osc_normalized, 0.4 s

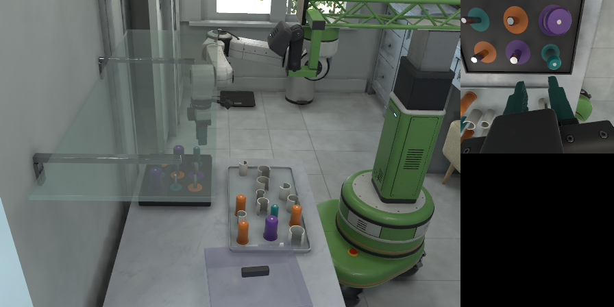R 743 266 162, 0 1 -100, 21 -98 -1, 32. Base. Camera 679 1599 929, -2 -85 -53, -100 1 3

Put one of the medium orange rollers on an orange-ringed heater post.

[-0.300, 0.460, -0.084, -0.003, 0.006, -0.002, 0.09, 0.000, 0.000, 0.000]
